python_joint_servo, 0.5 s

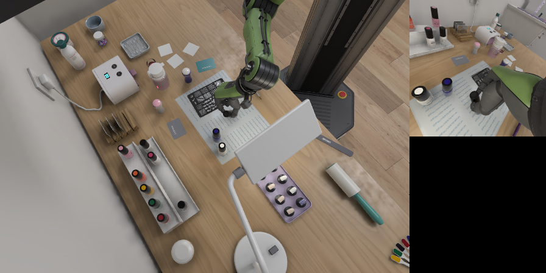R joints -1 29 110 -110 114, 395 -384 64, 23 10 -97, -33 -93 -17, 11, tips 15 27 124, 15 63 125, 6 44 73, -10 41 65. Torso joints 718. Camera 763 -325 842, -33 -14 -93, -19 98 -8
arm.servo_j([-0.018, 0.503, 1.917, -1.923, 1.995])
arm.gripper.move(0.011)
arm.move_thumb(0.015, 0.027, 0.124)
arm.move_index(0.015, 0.063, 0.125)
arm.move_middle(0.006, 0.044, 0.073)
arm.move_ring(-0.010, 0.041, 0.065)
torso.move(0.718)

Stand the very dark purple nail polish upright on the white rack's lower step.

arm.servo_j([-0.036, 0.616, 1.975, -1.856, 1.991])
arm.gripper.move(0.000)
arm.move_thumb(0.016, 0.043, 0.120)
arm.move_index(0.017, 0.048, 0.120)
arm.move_middle(0.007, 0.044, 0.068)
arm.move_ring(-0.010, 0.041, 0.059)
